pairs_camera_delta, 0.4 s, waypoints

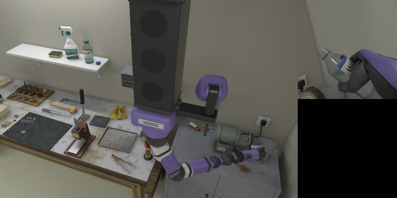R 684 317 1445, 67 -11 73, 73 -7 -68, 57, tips 15 10 123, 21 83 123, 4 81 123, -12 82 120, -28 82 106. Base. Camera 1347, 0 -79 -61

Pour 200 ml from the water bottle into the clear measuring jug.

position x=+92 y=+1 z=-13 rotation rx=-13.5 ry=+5.2 rz=+1.0 grip=-14 thumb thumb_x=+0 thumb_y=+24 thumb_z=-5 index index_x=+0 index_y=-11 index_z=+0 middle middle_x=+0 middle_y=-8 middle_z=-1 ring ring_x=+0 ring_y=-5 ring_z=+0 little little_x=+0 little_y=+0 little_z=+0 | base forward=+0 left=+0 turn_left=+0.0
